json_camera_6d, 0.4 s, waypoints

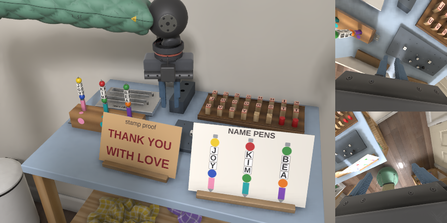R 364 -59 488, 3 84 54, 85 26 -46, 110. L 6 -24 832, 4 84 54, 100 0 -7, 20. Camera 553, -3 -84 -54
{"right": {"position": [0.364, -0.059, 0.488], "rotation": [0.523, -0.472, 0.710, 0.852, 0.256, -0.458], "gripper": 0.110}, "left": {"position": [0.006, -0.024, 0.832], "rotation": [0.062, -0.539, 0.840, 0.997, 0.003, -0.071], "gripper": 0.020}}

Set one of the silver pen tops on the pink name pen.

{"right": {"position": [0.364, -0.059, 0.487], "rotation": [0.523, -0.472, 0.710, 0.852, 0.256, -0.457], "gripper": 0.110}, "left": {"position": [0.057, 0.018, 0.833], "rotation": [-0.370, -0.486, 0.791, 0.928, -0.227, 0.295], "gripper": 0.020}}
